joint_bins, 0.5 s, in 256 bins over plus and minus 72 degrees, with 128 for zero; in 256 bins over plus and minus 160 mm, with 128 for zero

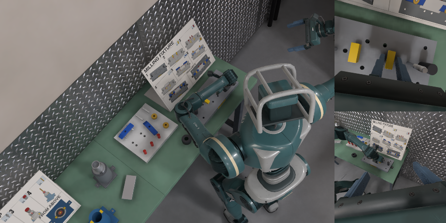R joints 4 70 58 121 -61 95 -20, 317 -352 401, 61 60 -52, 77 -60 21, 110. L joints 77 1 -93 85 -127 92 104, 480 -57 42, 40 13 -91, 31 -95 0, 28. Torso joints 375. Base. Camera -376 571 1721, 46 -18 -87, -53 -84 -11

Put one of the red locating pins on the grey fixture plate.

128 128 128 128 128 128 128 255 134 136 136 137 139 132 118 75 128 128 128 128
